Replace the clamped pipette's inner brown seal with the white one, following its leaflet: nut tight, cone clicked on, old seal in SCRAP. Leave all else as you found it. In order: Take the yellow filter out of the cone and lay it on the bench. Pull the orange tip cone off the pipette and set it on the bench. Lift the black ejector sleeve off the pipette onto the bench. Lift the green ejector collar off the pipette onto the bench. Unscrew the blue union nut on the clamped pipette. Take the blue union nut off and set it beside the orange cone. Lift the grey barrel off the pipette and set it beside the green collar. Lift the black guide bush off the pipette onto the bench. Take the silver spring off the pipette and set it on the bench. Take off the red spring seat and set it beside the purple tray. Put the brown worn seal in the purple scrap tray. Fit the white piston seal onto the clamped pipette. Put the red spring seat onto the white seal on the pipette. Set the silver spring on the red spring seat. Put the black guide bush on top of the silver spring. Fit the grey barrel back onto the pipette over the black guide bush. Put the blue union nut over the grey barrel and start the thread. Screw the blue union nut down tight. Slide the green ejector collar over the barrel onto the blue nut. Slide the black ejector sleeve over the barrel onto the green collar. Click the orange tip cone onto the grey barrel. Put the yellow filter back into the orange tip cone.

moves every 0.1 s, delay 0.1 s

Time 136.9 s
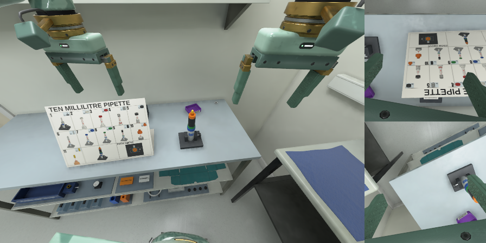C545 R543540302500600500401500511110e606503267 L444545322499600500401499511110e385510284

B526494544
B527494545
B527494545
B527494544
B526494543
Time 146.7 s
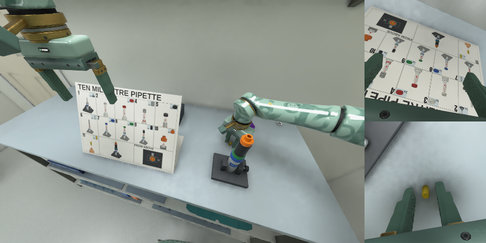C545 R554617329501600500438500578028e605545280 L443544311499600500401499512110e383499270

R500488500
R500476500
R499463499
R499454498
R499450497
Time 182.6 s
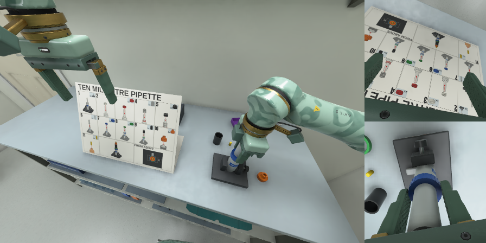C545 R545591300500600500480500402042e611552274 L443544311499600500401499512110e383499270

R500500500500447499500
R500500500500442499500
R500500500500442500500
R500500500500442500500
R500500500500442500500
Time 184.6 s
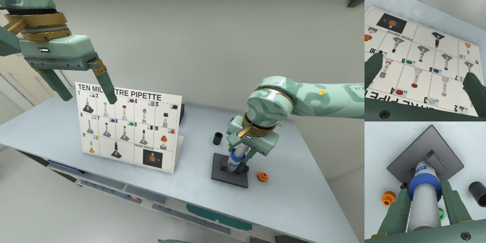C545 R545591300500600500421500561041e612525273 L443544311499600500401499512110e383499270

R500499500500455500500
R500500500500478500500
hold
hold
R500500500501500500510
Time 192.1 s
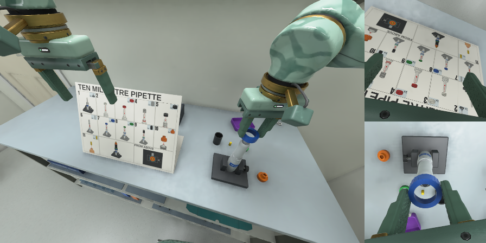C545 R545565300500600500400500502042e610510268 L443544311499600500401499512110e383499270

hold
hold
R503493501
R509488502
R522497504500505500500
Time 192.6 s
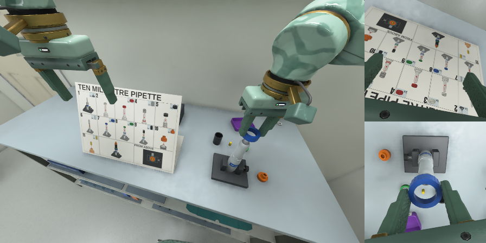C545 R546563300500600500400500502042e610510267 L443544311499600500401499512110e383499270

R534511506500511500500
R539525508500513499500
R539535508500514499500
R537541507500514499500
R534543506500513499500
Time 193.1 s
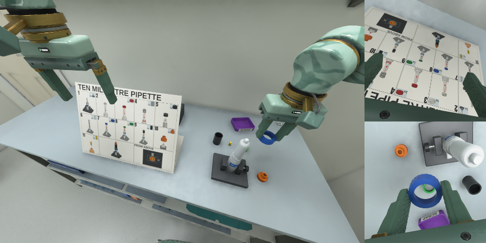C545 R565575304500600500403500523042e620516259 L443544311499600500401499512110e383499270

R529546505501513499500
R523550504501513500500
R516552502501513500500e505522498
R511553501500514500500
R506548500501514500500
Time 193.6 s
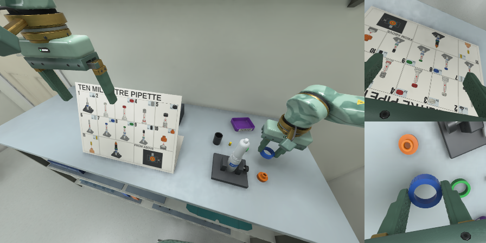C545 R577602307500600499412500547042e626530255 L443544311499600500401499512110e383499270

R503540500501512500500
R501527499501507500500
R499515499
R499506499
R500501500500500500500
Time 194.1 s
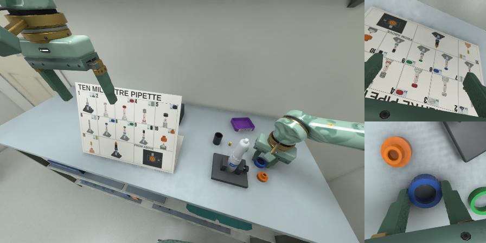C545 R579618307500600500419500559042e626538257 L443544311499600500401499512110e383499270

hold
hold
R500500500500500500516
hold
hold
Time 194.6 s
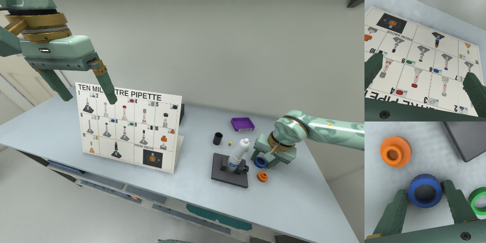C545 R579618307500600500419500559058e626539257 L443544311499600500401499512110e383499270

hold
R499493499500501500500
R499483499500503500500
R498469500500505500500
R495457499500505500500
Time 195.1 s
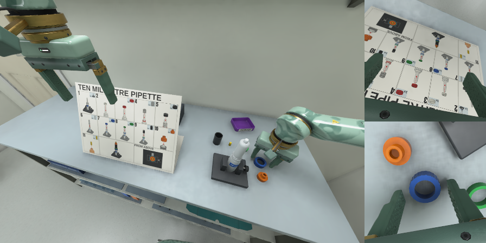C545 R579613307500600500421500562058e626537256 L443544311499600500401499512110e383499270

R489451498500505500490
R483451497500505500500
R477453496500505500500
R472456494499505500500
R468459493499505500500e485476514 Le500500500
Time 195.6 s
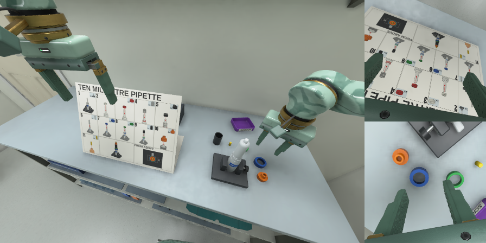C545 R570588305500600501428500569048e625527256 L443544311499600500401499512110e383499270

R465461493500505500500
R463465492500505500500
R462471492500505501500
R466480493500504501500
R474489494499504501500
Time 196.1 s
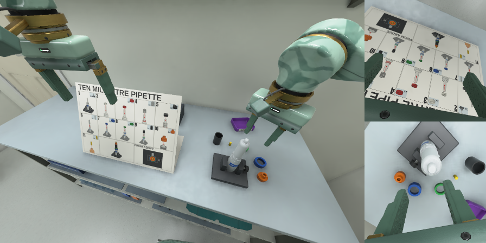C545 R551569301500600501434500576048e615516265 L443544311499600500401499512110e383499270

R484495496499504501500
R494499499500502500500
R499500500
hold
hold
R500509499
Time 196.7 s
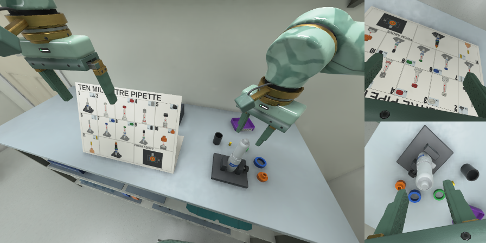C545 R545567300500600500438500578048e611514269 L443544311499600500401499512110e383499270

R501520499
R501529499
R500534499
R500530499
R500522498
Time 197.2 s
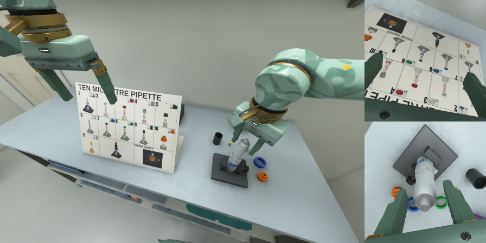C545 R545581300500600500438501578048e611520271 L443544311499600500401499512110e383499270

R500513499
R500506500
R500502500
hold
R500500499
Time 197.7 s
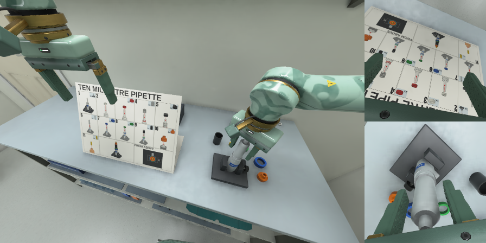C545 R545586300500600500438500578048e612524272 L443544311499600500401499512110e383499270

R500500499500500500460
R500500499500500500460
R500499500500500500466
hold
hold
hold
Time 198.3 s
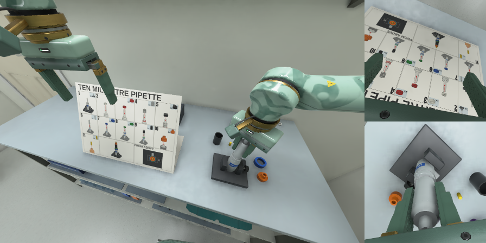C545 R545586300500600500438500578027e612524272 L443544311499600500401499512110e383499270

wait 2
R500499499
R500496499
R500488499
R499480499
R499471500
R500467500
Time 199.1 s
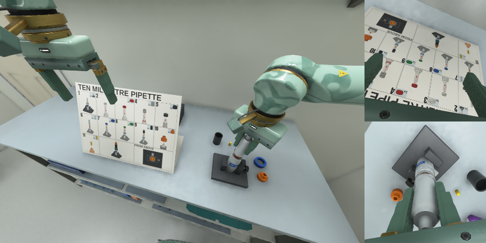C545 R545580299500600500438500578027e612521271 L443544311499600500401499512110e383499270

R500472499
R500480499
R500490500
R500497500
hold
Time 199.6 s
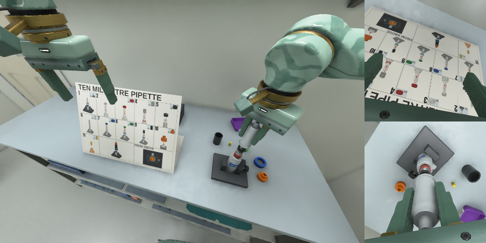C545 R545569300500600500438500578027e611515270 L443544311499600500401499512110e383499270

hold
R505495502
R511492506
R523500512
R533512518
R537523520
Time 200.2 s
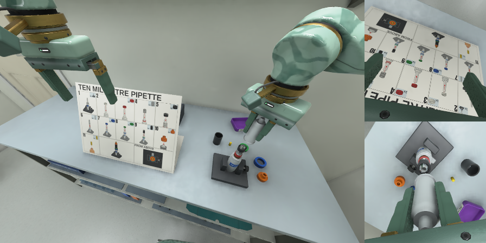C545 R550568303500600500437500578027e614515267 L443544311499600500401499512110e383499270

R536530520
R534534519
R533537518
R531539517
R529541515
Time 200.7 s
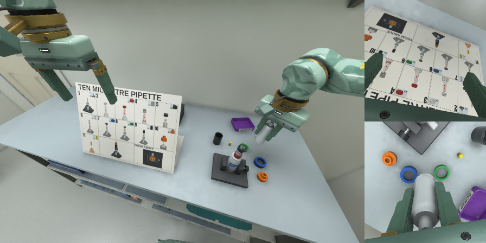C545 R569584313499600499438500578027e620524262 L443544311499600500401499512110e383499270

R525543513
R522544512501500499500
R516541508
R508534504
R503523502
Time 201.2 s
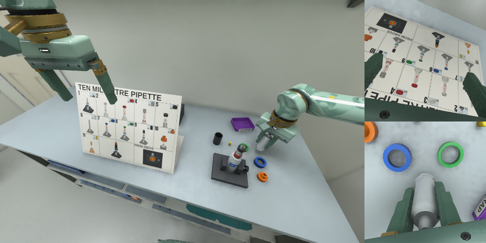C545 R582607320500600499438501578027e622535263 L443544311499600500401499512110e383499270

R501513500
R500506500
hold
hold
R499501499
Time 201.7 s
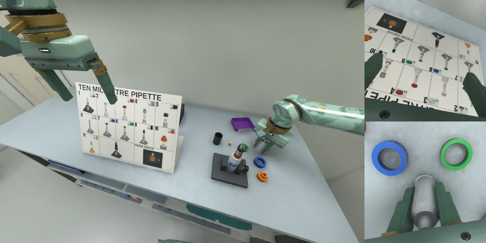C545 R583614321500600500438500578027e622538264 L443544311499600500401499512110e383499271

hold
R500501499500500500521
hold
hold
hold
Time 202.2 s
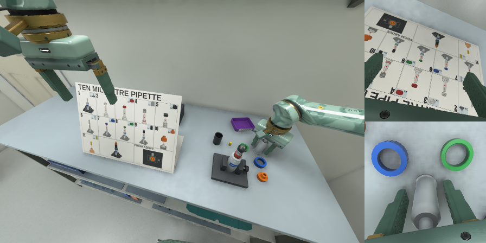C545 R583615321500600500438500578048e621538263 L443544311499600500401499512110e383499270

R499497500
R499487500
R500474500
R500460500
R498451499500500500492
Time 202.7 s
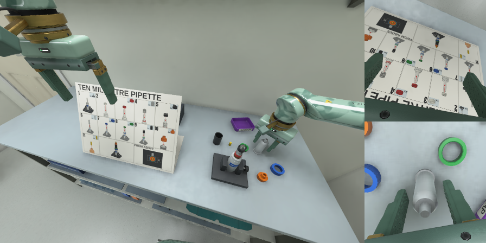C545 R583607321500600500438500578048e622536262 L443544311499600500401499512110e383499270

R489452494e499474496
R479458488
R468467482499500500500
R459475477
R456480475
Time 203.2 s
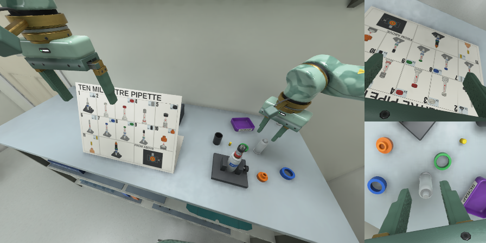C545 R572585315500600500438500578040e621524261 L443544311499600500401499512110e383499270

R455481474
R455483474500500501500
R458484476
R467489481
R478495487
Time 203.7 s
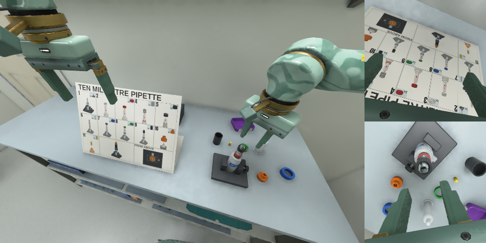C545 R549576302501600501438500578040e614519268 L443544311499600500401499512110e383499270

R489499493
hold
hold
hold
R499506499
R499513499
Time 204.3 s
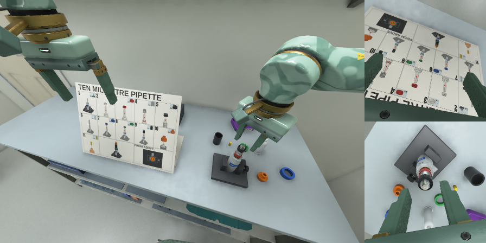C545 R545575300500600500438500578040e612518270 L443544311499600500401499512110e383499270

R500515500
R500513500
R500508499
R500505499
hold
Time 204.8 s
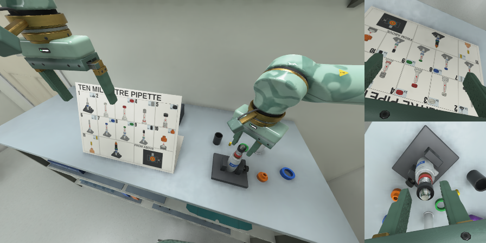C545 R545582299500600500438500578040e612521271 L443544311499600500401499512110e383499270

hold
R500499500500500500460
hold
hold
hold
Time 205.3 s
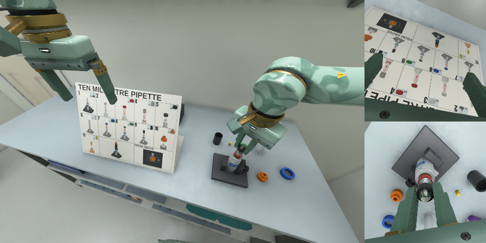C545 R545582300500600500438500578021e612522272 L443544311499600500401499512110e383499270

hold
R500500499
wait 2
R500489500
R499479500
R496474499500502500500
R492474498500504500500
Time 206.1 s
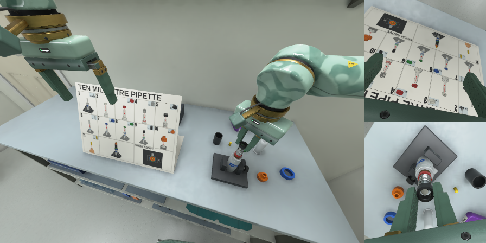C545 R545576300500600500438500579021e611519271 L443544311499600500401499512110e383499270

R484488497499505500500
R475506496500505500500
R470523495500505500500
R469534495500504501500
R471540494500504501500
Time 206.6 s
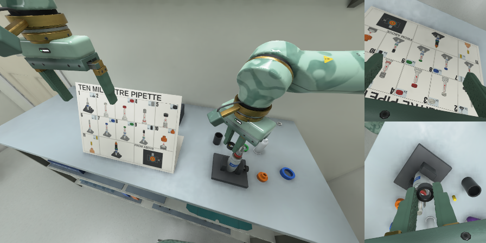C545 R533578298501600500446501584021e604518277 L443544311499600500401499512110e383499270

R473543494500505501500
R475544495501505501500
R477544495501505500500
R478545495500505500500
R480545496500505501500
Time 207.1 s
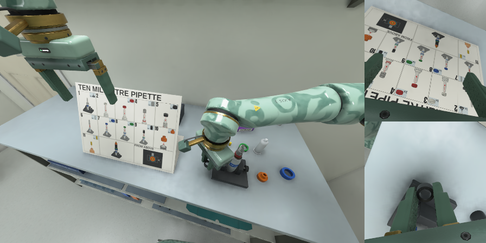C545 R519602295501600499454501589021e591532288 L443544311499600500401499512110e383499270

R484539497501504501500
R489532497501504501500
R495522498
R499512499
R501505499
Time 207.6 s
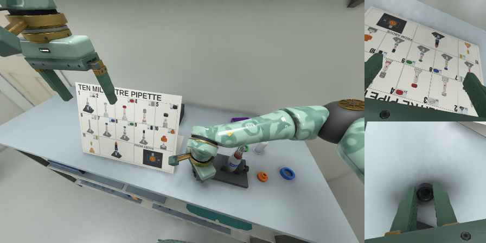C545 R512619294500600500460500592021e583545292 L443544311499600500401499512110e383499270

R500502500
R500501500
hold
R500501500500500500518
hold
hold
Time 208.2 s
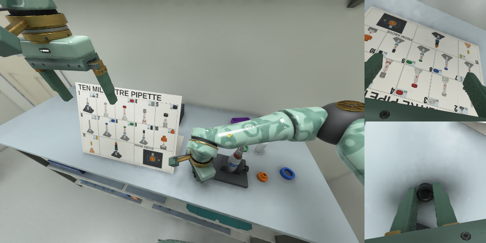C545 R512620294500600500460500592023e583546292 L443544311499600500401499512110e383499270

hold
R500497500
R500486500500498500500
R501473500500495500500
R507460500500494500500
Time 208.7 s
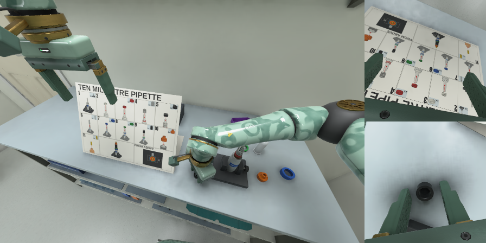C545 R512618295500600500459500591039e583544292 L443544311499600500401499512110e383499270

R514451502500495500500
R522450503500495500500
R529453505499494499500
R534456506499494499500
R537458506500495500500
